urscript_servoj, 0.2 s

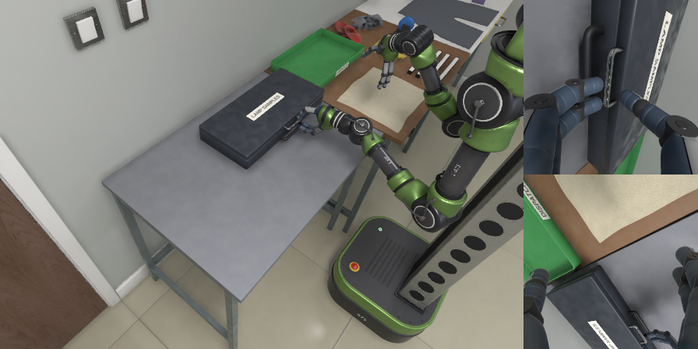R joints -19 2 140 -38 -93 -153, 478 -186 1022, 27 -14 -95, -85 43 -31, 126, tips 0 -75 145, 12 74 146, -12 74 146. L joints -22 -13 111 -72 -25 -110, 577 117 894, 77 2 -64, 63 2 77, 16, tips 0 18 145, 12 -16 146, -12 -16 146. Torso joints 599. Base. Camera 115 1000 1761, 37 -52 -77, -77 -63 5
servoj([-0.3380, 0.0336, 2.4421, -0.6619, -1.6255, -2.6776]) # right
rq_move(0) # right
set_thumb([0.000, -0.075, 0.145]) # right
set_index([0.012, 0.074, 0.146]) # right
set_middle([-0.012, 0.074, 0.146]) # right
servoj([-0.3780, -0.2183, 1.9435, -1.2546, -0.4314, -1.9229]) # left
rq_move(222) # left
set_thumb([0.000, 0.018, 0.145]) # left
set_index([0.012, -0.016, 0.146]) # left
set_middle([-0.012, -0.016, 0.146]) # left
set_torso([0.599])
set_base([0.000, 0.000, 0.0000])

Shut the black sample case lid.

servoj([-0.3939, -0.2414, 2.0314, -1.0786, -0.4865, -2.1097]) # left
set_index([0.012, -0.016, 0.147]) # left
set_middle([-0.012, -0.015, 0.146]) # left
set_base([0.000, 0.000, -0.0001])
